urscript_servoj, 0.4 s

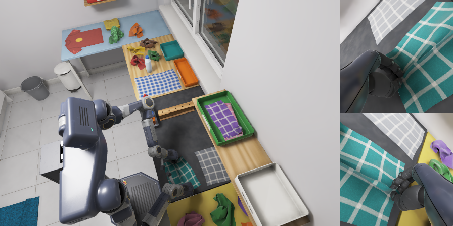R joints 83 35 -122 100 5 -56 46, 410 -170 17, -6 0 -100, 100 5 -6, 0, tips 17 45 121, 24 58 125, 5 56 124, -10 43 56, -22 42 51. L joints 24 59 -127 96 13 -66 104, 391 37 17, -5 0 -100, -100 8 5, 0, tips 17 -45 121, 24 -58 125, 6 -56 124, -10 -43 56, -22 -42 51. Torso joints 659. Base. Camera 294 -445 1338, 13 55 -82, 95 -30 -6
servoj([1.4505, 0.6037, -2.1371, 1.7533, 0.0933, -0.9747, 0.8073]) # right
rq_move(255) # right
set_thumb([0.017, 0.045, 0.121]) # right
set_index([0.024, 0.058, 0.125]) # right
set_middle([0.005, 0.056, 0.124]) # right
set_ring([-0.010, 0.043, 0.056]) # right
set_little([-0.022, 0.042, 0.051]) # right
servoj([0.4185, 1.0350, -2.2115, 1.6732, 0.2307, -1.1556, 1.8179]) # left
rq_move(255) # left
set_thumb([0.017, -0.045, 0.121]) # left
set_index([0.024, -0.058, 0.125]) # left
set_middle([0.006, -0.056, 0.124]) # left
set_ring([-0.010, -0.043, 0.056]) # left
set_little([-0.022, -0.042, 0.051]) # left
set_torso([0.659])
set_base([0.000, 0.000, 0.0000])

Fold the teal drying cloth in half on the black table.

servoj([1.4306, 0.6024, -2.1145, 1.7489, 0.0946, -0.9617, 0.7946]) # right
set_thumb([0.016, 0.041, 0.122]) # right
set_index([0.023, 0.057, 0.125]) # right
set_middle([0.006, 0.057, 0.124]) # right
set_ring([-0.011, 0.042, 0.060]) # right
set_little([-0.021, 0.040, 0.056]) # right
servoj([0.4159, 1.0287, -2.2152, 1.6671, 0.2334, -1.1489, 1.8187]) # left
set_thumb([0.017, -0.057, 0.116]) # left
set_index([0.022, -0.047, 0.121]) # left
set_middle([0.006, -0.049, 0.121]) # left
set_ring([-0.011, -0.042, 0.056]) # left
set_little([-0.021, -0.041, 0.051]) # left
set_base([0.000, 0.000, -0.0002])
